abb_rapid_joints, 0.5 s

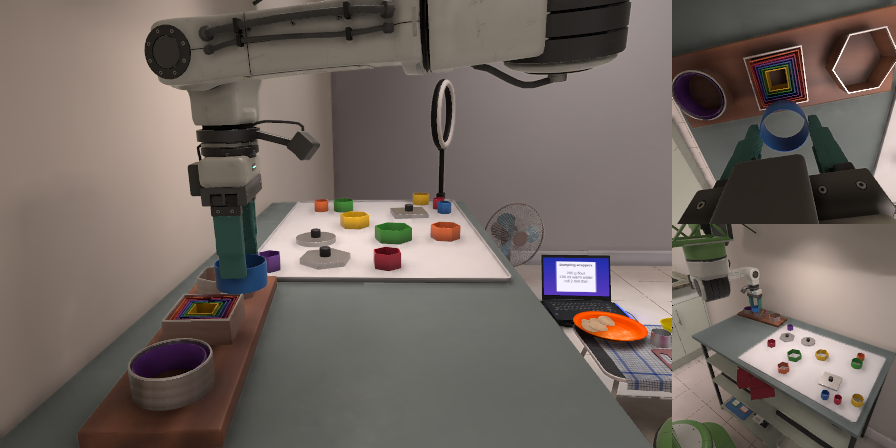R joints -87 79 92 85 -79 -88 -14, 717 341 116, 0 -1 -100, 28 -96 1, 59. Torso joints 435. Base. Camera 446 818 289, 29 -92 -25, -96 -29 -3
MoveAbsJ [-86.6,78.7,91.6,84.5,-79.3,-87.6,-14.3], vmax, fine, tool0;
g_MoveTo 59.2;
Set_torso [434.8];
Set_base [0.0,0.0,0.0];

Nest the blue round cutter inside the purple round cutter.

MoveAbsJ [-82.3,79.6,89.4,59.5,-80.7,-85.4,6.4], vmax, fine, tool0;
g_MoveTo 56.4;
Set_base [0.0,-0.2,0.0];
